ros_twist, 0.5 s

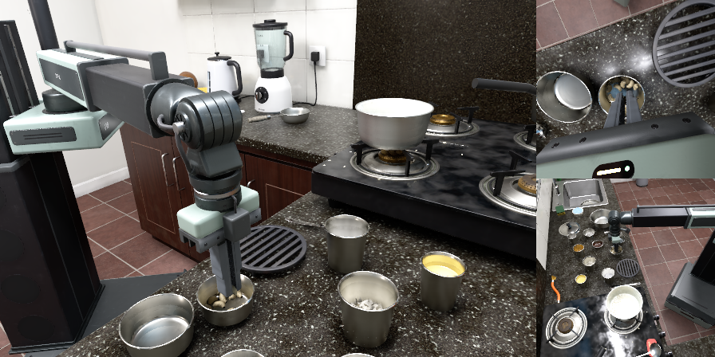R 489 -661 47, 1 0 -100, 76 65 0, 7. Camera 527 -1128 429, 6 91 -41, 100 -9 -5

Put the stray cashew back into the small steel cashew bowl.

twist: {linear: {x: 0.000, y: 0.000, z: -0.021}, angular: {x: 0.00, y: 0.00, z: 0.00}}
gripper: {position: 0.008}
